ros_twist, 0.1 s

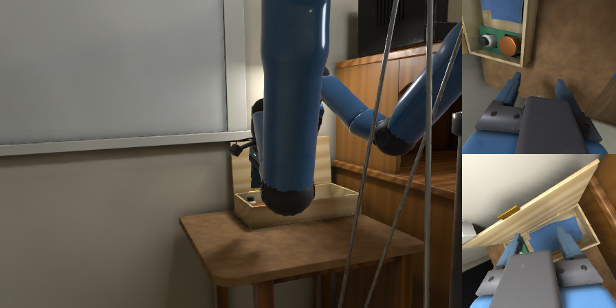R 684 -112 979, 51 -3 -86, -30 -94 -14, 72. L 500 111 857, 23 -1 -97, -97 1 -23, 72. Base. Camera -437 484 1107, 95 -29 -14, -30 -95 -3

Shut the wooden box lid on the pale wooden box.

right_twist: {linear: {x: 0.069, y: 0.070, z: 0.043}, angular: {x: -0.29, y: -0.20, z: 0.61}}
right_gripper: {position: 0.072}
left_twist: {linear: {x: -0.046, y: 0.041, z: 0.002}, angular: {x: 0.08, y: -0.11, z: 0.00}}
left_gripper: {position: 0.072}
cmd_vel: {linear: {x: 0.000, y: 0.000}, angular: {z: 0.00}}
